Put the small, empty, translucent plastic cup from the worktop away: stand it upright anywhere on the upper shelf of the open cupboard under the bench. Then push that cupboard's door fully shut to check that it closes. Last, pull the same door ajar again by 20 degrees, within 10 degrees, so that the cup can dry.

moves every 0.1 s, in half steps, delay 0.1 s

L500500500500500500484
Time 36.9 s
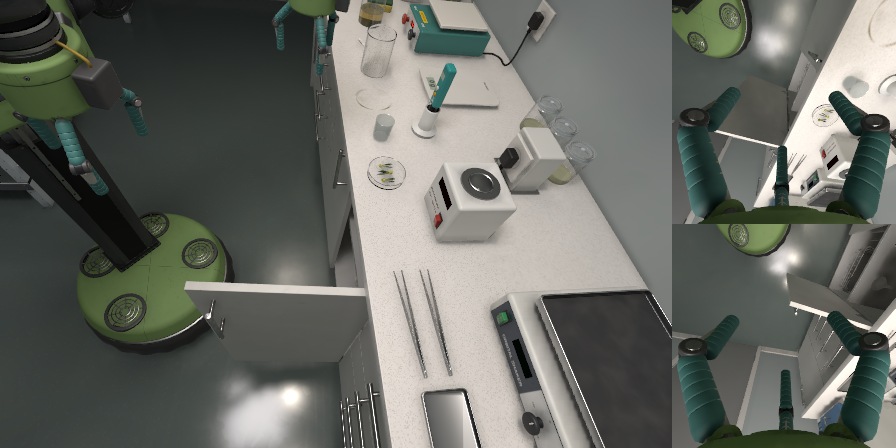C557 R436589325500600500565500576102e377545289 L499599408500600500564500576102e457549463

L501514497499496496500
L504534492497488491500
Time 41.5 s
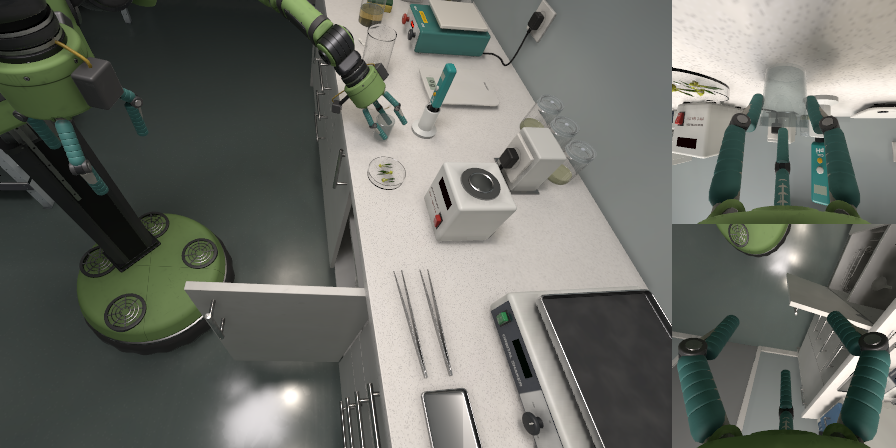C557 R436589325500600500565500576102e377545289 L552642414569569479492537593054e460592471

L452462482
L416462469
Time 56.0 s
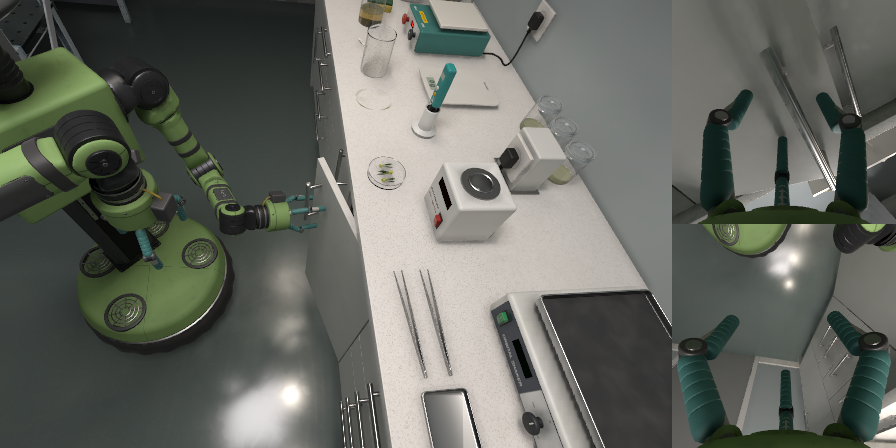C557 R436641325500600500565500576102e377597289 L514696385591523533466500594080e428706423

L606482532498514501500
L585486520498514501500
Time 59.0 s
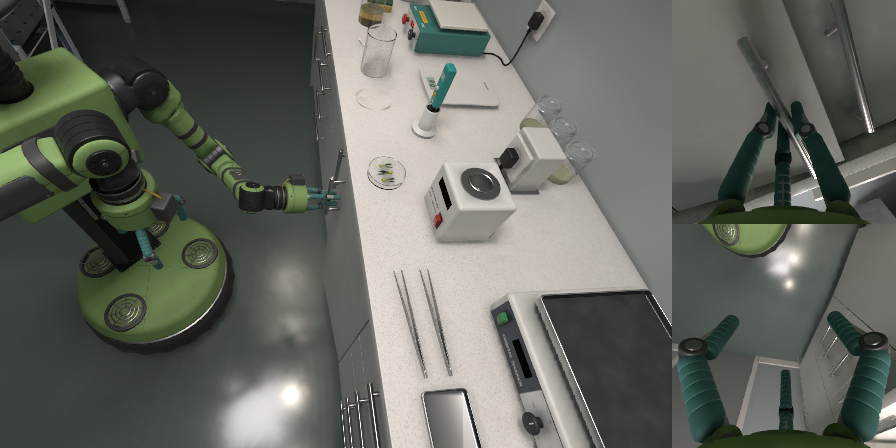C557 R435641325500600500565500576102e377597289 L518693391594524525475500597019e429705432

L414502463e456514481
L430502466e464510480
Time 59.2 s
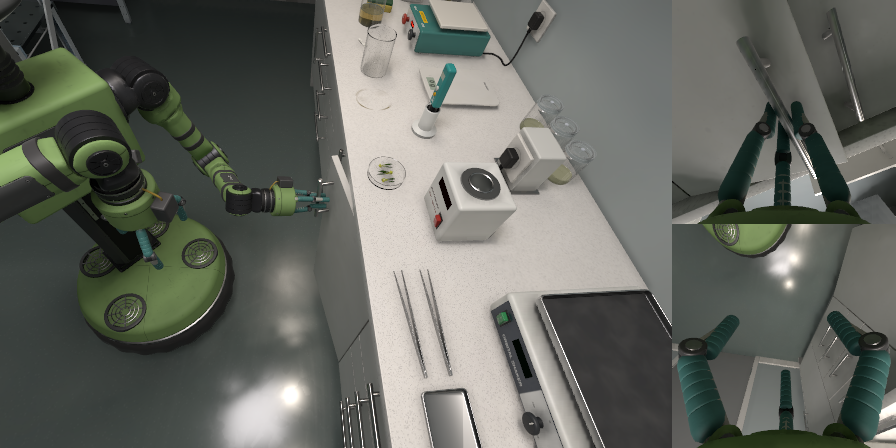C557 R436641325500600500565500576102e377597289 L510693388594524524475500597019e425707430

L448502475e473508483
L468502485e484506489
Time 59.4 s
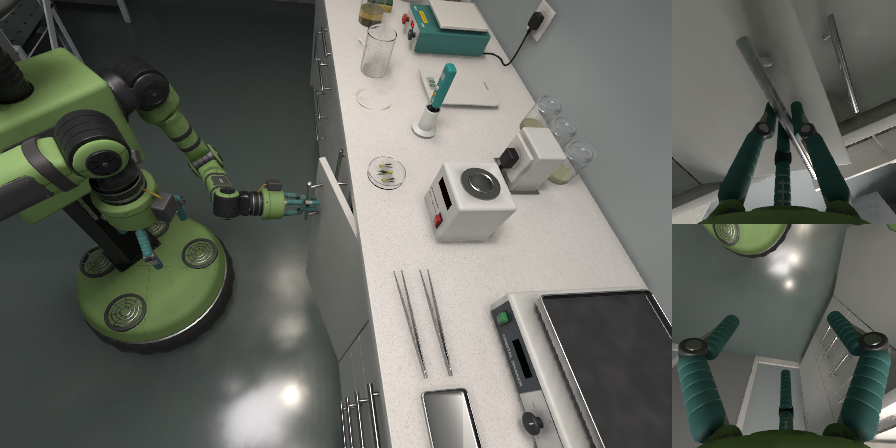C557 R435641325500600500565500576102e377597289 L505693385594524524475500597019e422707429

Le492502496
hold
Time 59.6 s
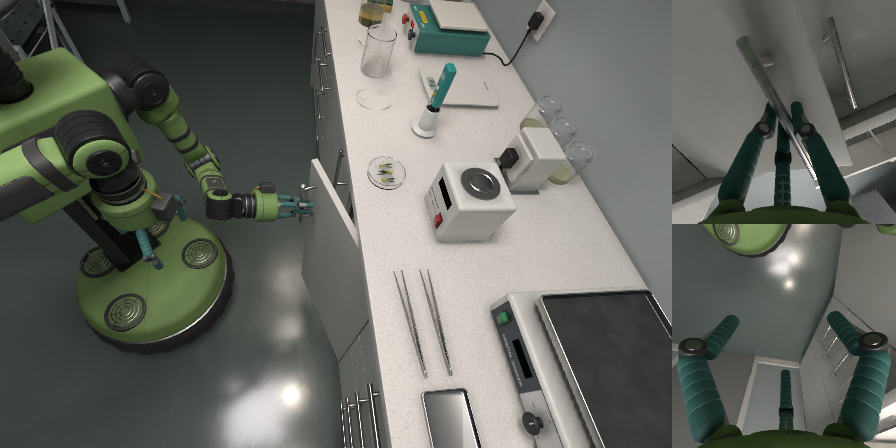C557 R436641325500600500565500576102e377597289 L502693384594524524475500597019e422708428

L496502501
hold
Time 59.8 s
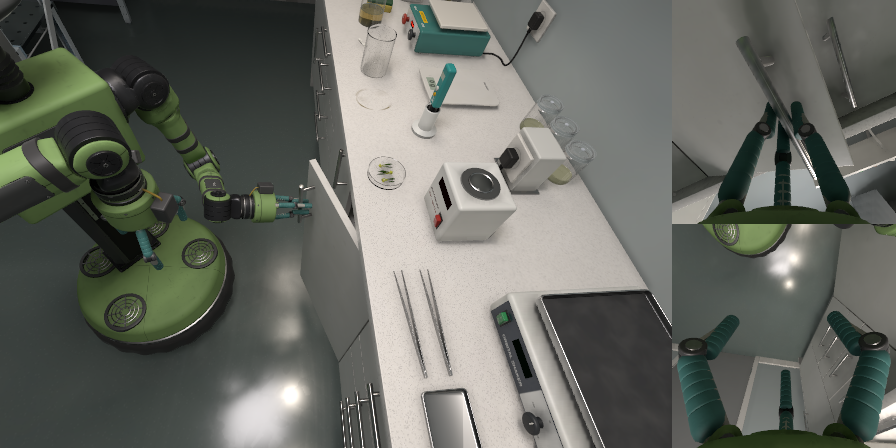C557 R436641325500600500565500576102e377597289 L502693383594524524475500597019e422708428

hold
L499502503500500500540
L499502503500500500540
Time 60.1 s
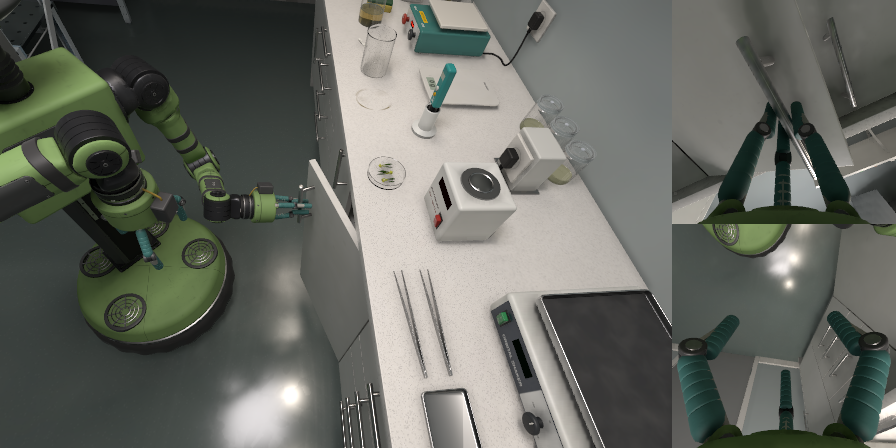C557 R436641325500600500565500576102e377597289 L502693383594524524475500597019e421708428

L499502503500500500540
L500500500
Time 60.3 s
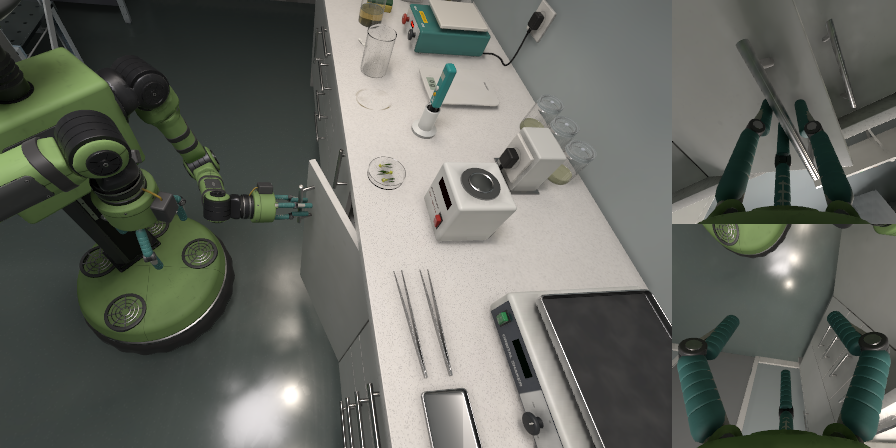C557 R435641325500600500565500576102e377597289 L501693384594524524475500597053e421708428

hold
hold
